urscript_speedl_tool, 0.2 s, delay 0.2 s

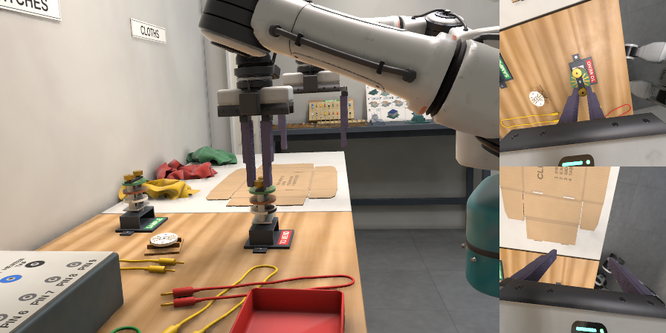R 144 143 1127, 0 100 0, 98 0 -18, 128. L 8 170 856, 0 100 0, 95 0 -30, 19. Base. Camera 294, -1 17 99, 100 6 0

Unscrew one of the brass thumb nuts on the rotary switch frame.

speedl(in_tool([0.000, 0.000, 0.000, 0.00, 0.00, 0.00]), a=5) # right
rq_move(0) # right
speedl(in_tool([0.002, -0.003, -0.001, -0.01, 0.00, -2.21]), a=5) # left
rq_move(254) # left
set_base([0.000, 0.000, 0.00])
